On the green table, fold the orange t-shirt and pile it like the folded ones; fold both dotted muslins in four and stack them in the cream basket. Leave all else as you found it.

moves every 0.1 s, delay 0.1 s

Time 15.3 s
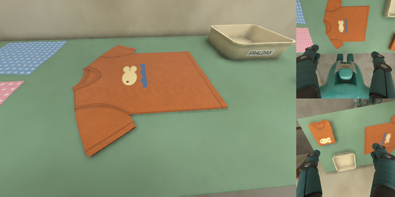C548 R612458294488599507401488503126t500425646i512574647m488574647e623411215 L496439315500600500600500501126t500575645i512426647m488426647e438415282 E500549

R504525494501495507500
R497528496501494507500e522532498
R490531499500492507500e522537504
R484534504500488506500e520539512
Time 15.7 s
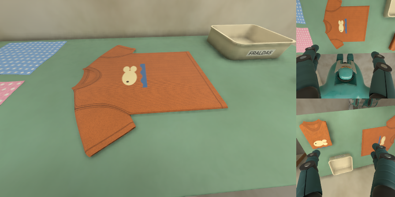C548 R612469292477597507403477495126t500425646i512574647m488574647e633425214 L496439315500600500600500501126t500575645i512426647m488426647e438415282 E500549

R482539509501485505500e516538518
R478545512501482503500e513539523
R472549515502478501500e508536529
R466545517503475500500e503529533
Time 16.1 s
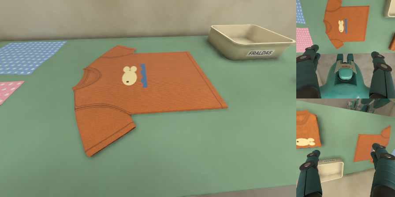C548 R605485295470595502407472476126t500425646i512574647m488574647e637438221 L496439315500600500600500501126t500575645i512426647m488426647e438415282 E500549

R460542515503474499500e498527536
R455538513504473498500e493522539
R453531511505472497500e490516537
R453526509506471496500e485511539
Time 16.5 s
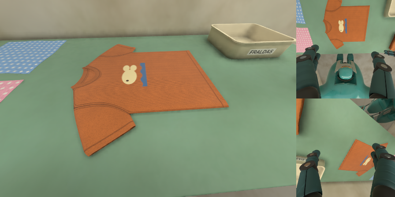C548 R585504302473596495427476436126t500425646i512574647m488574647e635450241 L496438315500600501600500501126t500575645i512426647m488426647e438414281 E500549

R454527506504471495500e483509540
R456519505505473495500e481503536
R460517502505474495500e480500533
R465513500506476495500e480496529
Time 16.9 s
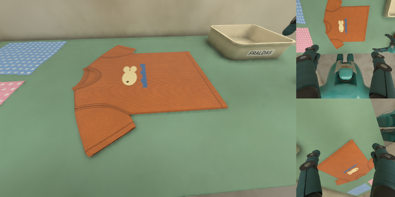C548 R568514305482598492455485412126t500425646i512574647m488574647e629453254 L496439315500600500600500501126t500575645i512426647m488426647e438415282 E500549

R469512499505478494500e480496527
R474509499505480494500e481494523
R479506499504482495500e483493518
R484505498503485496500e485494514
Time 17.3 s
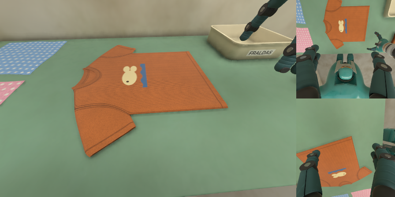C548 R554519305493600496487495401126t500425646i512574647m488574647e620451266 L496439315500600501600500501126t500575645i512426647m488426647e438414282 E500549

R487504498502488497500e488494511
R491504499502492497500e491496508
R495503499501495498500e495498505
hold
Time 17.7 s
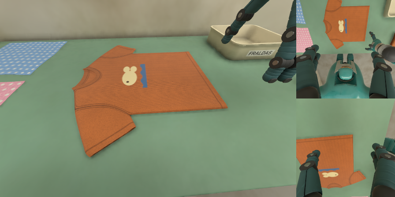C548 R548522304500600500506500400126t500425646i512574647m488574647e614449272 L496439315500600500600500501126t500575645i512426647m488426647e438415282 E500549

hold
R500499500
hold
Lt500499500i500501500m500501500
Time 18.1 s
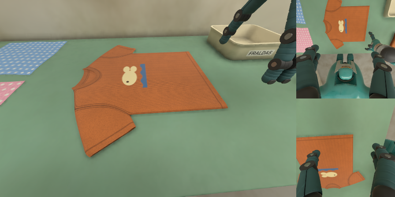C548 R548522304500600500507500400126t500425646i512574647m488574647e614449272 L496439315500600501600500501126t500575645i512426647m488426647e438415282 E500549

L499503499500498500500t500491500i500509500m500509500
L498507497500496500500t500488500i500512500m500512500
L496513494500493500500t500489500i500511500m500511500e487498498
L495518492500490500500t500492500i500511500m500511500e482495495
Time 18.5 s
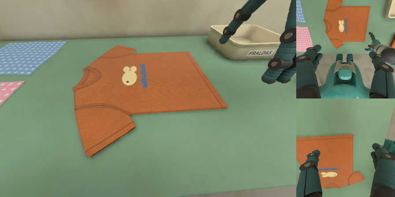C548 R548522304500600500507500400126t500425646i512574647m488574647e614449272 L495440315500600501600500503116t500567646i512434647m488434647e437415282 E500549

L493522489500487500500t500493500i500511500m500511500e479494494
L491528487500484500500t500494500i500511500m500511500e477500496
L490530487500482500500t500494500i500510500m500510500e477505498
L490530486499482500500t500494500i500504500m500504500e478506498
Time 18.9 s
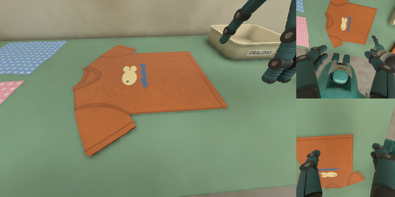C548 R548521304500600500507500400126t500425646i512574647m488574647e614449272 L492450310500600501597500523092t500557646i512448647m488448647e428414280 E500549

L491533486499482500500t500493500i500504500m500504500
L491531486500482499500t500499500i500501500m500501500
L491530486500482499500t500495500i500508500m500508500
L491531486499482500500t500498500i500501500m500501500
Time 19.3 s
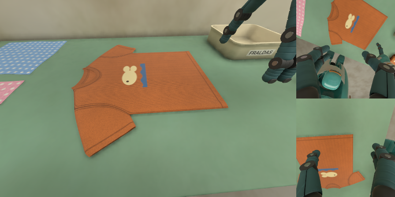C548 R548521304500600500507500400126t500425646i512574647m488574647e614449272 L488464304500600501588499548081t500551646i512453647m488453647e419416279 E500549

L491531486499482501500
L491531487500482500500t500489499i500506499m500506499e486512500
L490531487500482500500t500498500i500499500m500499500
L490531486500482500500i500498500m500498500
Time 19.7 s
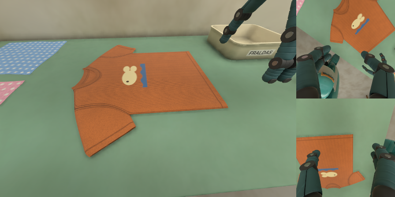C548 R548521304500600500507500400126t500425646i512574647m488574647e614449272 L484478298500600501571500570073t500547646i512456647m488456647e413421279 E500549

L491531486499482500500
L491531486500483500500
L491531486500483500500
L491531486500482500500
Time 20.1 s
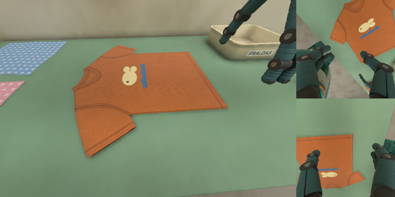C548 R548522304500600500507500400126t500425646i512574647m488574647e614449272 L480492292500600501550500586074t500547646i512455647m488455647e408425279 E500549

L491531486500482500500
L491530486499482500500
L490531486499482500500e494509501
L490531487500482500500e495509501
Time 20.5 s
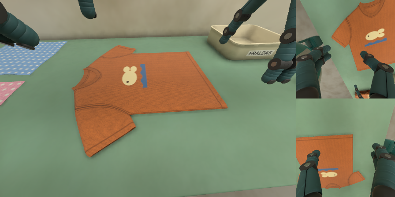C548 R548522304500600500507500400126t500425646i512574647m488574647e614449272 L476507285500600500522500598075t500547646i512455647m488455647e404431279 E500549

L492528487500483500500
L493523489500486500500
L494519492500489500500
L496514494500492500500
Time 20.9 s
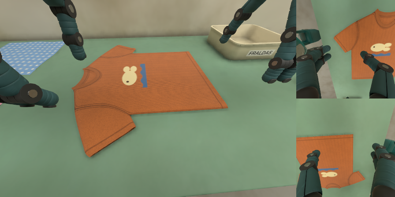C548 R548521304500600500507500400126t500425646i512574647m488574647e614449272 L473517281500600500501500600075t500547646i512455647m488455647e403434280 E500549

L498508496500495500500
hold
hold
R500501500t500501500i500499500m500499500 L500501500i500501500m500501500
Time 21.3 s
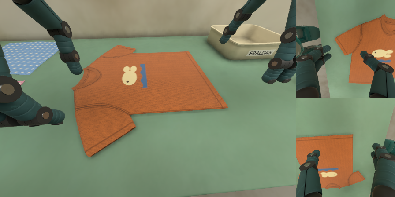C548 R548521304500600500507500400126t500425646i512574647m488574647e614449272 L472521279500600500492500600075t500547646i512455647m488455647e402436280 E500549

R499504500t500509500i500491500m500491500 L500504500t500492500i500509500m500509500
R499508500t500512500i500488500m500488500 L499508500t500489500i500512500m500512500
R498514501t500511500i500489500m500489500 L499514500t500489500i500512500m500512500
R497518501t500508499i500490499m500490499 L499518499i500506500m500506500
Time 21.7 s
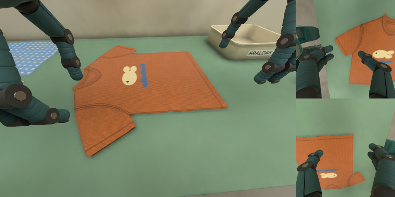C548 R548524304500600500507500400111t500435646i512563647m488563647e614450272 L471524279500600500492500600058t500539646i512463647m488463647e402438280 E500549

R496520500t500506500i500489500m500489500 L499519499t500492498i500507499m500507499
R497519500501500500500t500506500i500489500m500489500 L499519500t500496500i500503500m500503500e503510504
R498519500t500506500i500488500m500488500 L499520500t500492498i500506499m500506499
R498520500t500507500i500489500m500489500 L499520499t500484496i500512497m500512497
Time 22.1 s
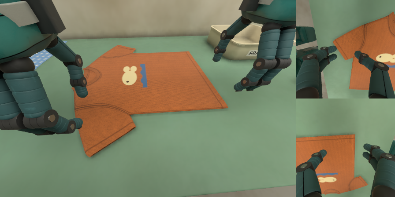C548 R546533304500600500507500400087t500444646i512549647m488549647e612456274 L471533279500600500493500600042t500530645i512471646m488471646e403444283 E500549

R499520500t500508500i500489500m500489500 L500520499t500500501i500501500m500501500
R499520500t500509500i500488500m500488500 L500520500t500505501i500497501m500497501
R500520500t500509500i500488500m500488500 L500520500t500508502
R500520500t500509500i500494500m500494500 L500520500
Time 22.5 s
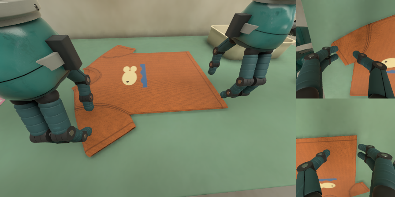C548 R546541304500600500507500400067t500453646i512537647m488537647e611459275 L471541278500600500493500600038t500528645i512473646m488473646e404449284 E500549

R500519500t500508500i500495500m500495500 L500519500
R500519500t500511500i500496500m500496500e497507502 L500519500e504511502
R500515500500499500500t500502499i500497499m500497499 L500515500
R499510500t500512498i500489498m500489498 L500510500
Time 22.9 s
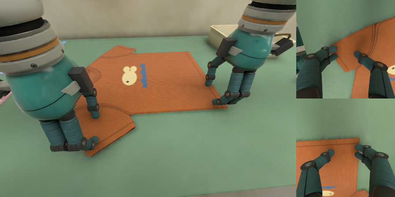C548 R546550304500600500507500400049t500464646i512530647m488530647e610464276 L471550278500600500492500600041t500530645i512472646m488472646e406455285 E500549

R500506500t500505500i500499500m500499500
Rt500510499i500494499m500494499 L500502500
Rt500500501i500504501m500504501
hold
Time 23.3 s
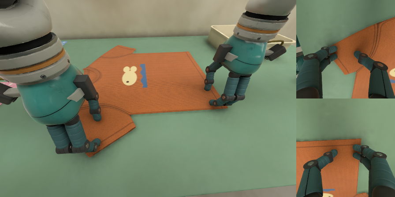C548 R545552304500600500508500400035t500472645i512525646m488525646e609465276 L471552278500600500493500600041t500530645i512472646m488472646e406457285 E500549

hold
Rt500499500
hold
R500502500 L500501500
R500503500 L500503500
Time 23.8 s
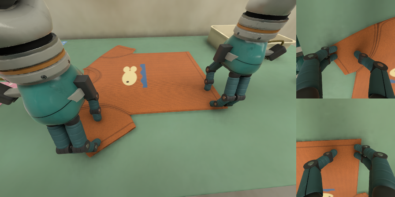C548 R545552304500600500508500400041t500470646i512528647m488528647e609465276 L471552278500600500493500600041t500530645i512472646m488472646e406457285 E500549

R500504499 L500504500
R500504499 L500504500
R500506500i500501500m500501500 L500505500
R500507500 L500506500
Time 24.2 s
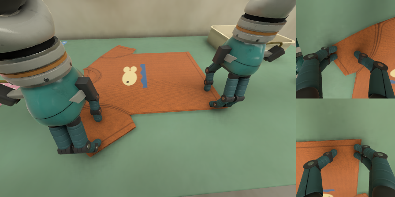C548 R545553304500600500508500400041t500470645i512528646m488528646e609466276 L471553279500600500492500600041t500530645i512472646m488472646e406458286 E500549

Rm500502501
Ri500502501 Li500499501m500499501
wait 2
Li500498501m500498501
Ri500503501
R500505500t500504500i500497501m500497501 L500505501t500496501i500504501m500504501
R500504500 L500503501t500496500i500504500
R500503500t500505501i500496501m500496501 Lt500495500i500505500
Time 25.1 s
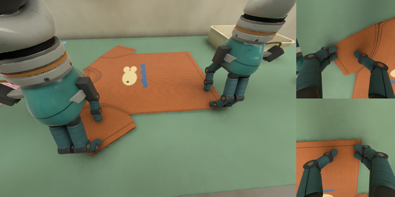C548 R545552304500600500508500400039t500471645i512527646m488527646e609466277 L471552279500600500493500600039t500529646i512473647m488472646e406458286 E500549

Rt500504500i500496500m500496500 Lt500495500i500505500m500505500
Rt500505500i500495500m500495500 L499503500t500495500i500505500m500505500
Rt500506500i500495500m500495500 Lt500495500i500505500m500505500
Lt500495500i500505500m500505500
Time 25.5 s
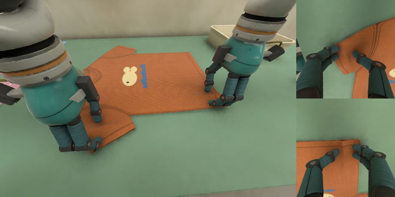C548 R545552304500600500508500400032t500475646i512524646m488524646e609466277 L471552279500600500493500600031t500525645i512477647m488476646e406458286 E500549

Rt500505500i500496501m500496501 Lt500495500i500505500m500505500
Rt500506500i500496501m500496501 Lt500495500i500505500m500504500
Ri500495500m500496500 Lt500495500i500505500m500504500
Rt500506500i500495500m500495500 Lt500495500i500505500m500504500
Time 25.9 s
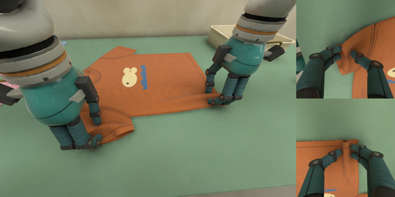C548 R545552304500600500508500400019t500483646i512519647m488519647e609466276 L471552279500600501493499600019t500519645i512484646m488482646e406458286 E500549

Rt500506500i500495500m500495500 Lt500495500i500505500m500504500
Rt500506500i500495500m500495500 Lt500495500i500505500m500504500
Rt500506500i500495500m500495500 Lt500495500i500505500m500504500
Rt500506499i500495500m500496500 Lt500495500i500505500m500504500
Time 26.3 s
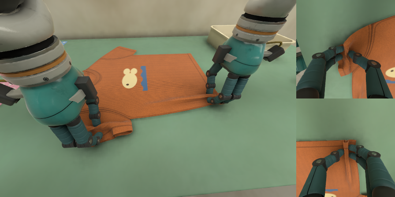C548 R545552304500600500508500400008t500489646i512514646m488514646e609466276 L471552279500600501493499600009t500514645i512489646m488487646e406458286 E500549

Rt500506499i500495500m500495500 Lt500495500i500505500m500504500
Rt500506499i500495500m500495500 Lt500495500i500505500m500504500
Rt500506500i500495500m500495500 Lt500496500i500505500m500504500
Rt500501500i500494500m500495500 Lt500495500i500505500m500504500
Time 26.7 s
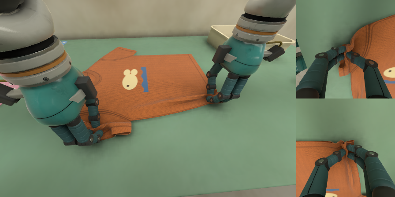C548 R545552304500600500508500400001t500493646i512511647m488511647e609466276 L471552279500600501493499600000t500509645i512494647m488490646e406458286 E500549

Ri500499500m500494500 Lt500501500i500506500m500504501
Rt500506497i500496498m500496498 Lt500500499i500501499m500504500
Rt500510496i500494497m500495497 Lt500500499m500505500
Rt500512495i500492497m500494497 Lt500498499i500502499m500501499
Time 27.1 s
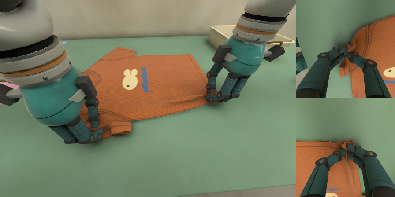C548 R545552304500600500508500400000t500492647i512510647m488508647e609466277 L471552279500600501493499600000t500510646i512496647m488494647e406458286 E500549

R501504500 Lt500495498i500505498m500503498
Lt500492497i500508498m500505498
Lt500491497i500508497m500506498
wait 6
Rt500513494i500490496m500491496 Lt500489495i500509496m500507496
Rt500521489i500484493m500485493 Lt500482490i500515492m500513493
Rt500528483i500479490m500479490 Lt500475485i500521489m500519490
Ri500478490 Lt500475485
